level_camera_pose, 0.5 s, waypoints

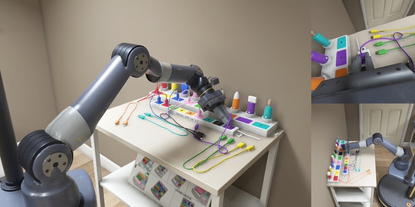R 271 433 910, 55 63 -54, -69 -1 -72, 15. Base. Camera 481, 0 37 93, 100 0 0
R568608477555563446431499428015 B500500500

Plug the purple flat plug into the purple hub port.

R567613477555564446431499428000
